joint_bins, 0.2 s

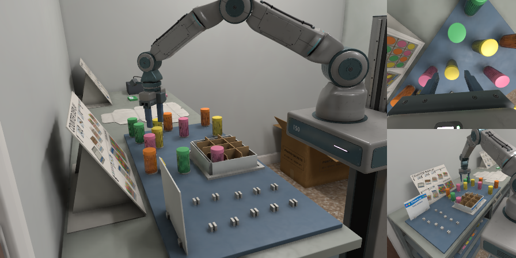R joints 28 54 -9 71 9 56 8, 595 -346 116, 0 0 -100, -72 -69 0, 62. Torso joints 612. Camera 827 777 467, -31 -90 -32, -94 34 -5

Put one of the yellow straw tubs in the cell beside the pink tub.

128 129 128 131 128 124 128 145 128
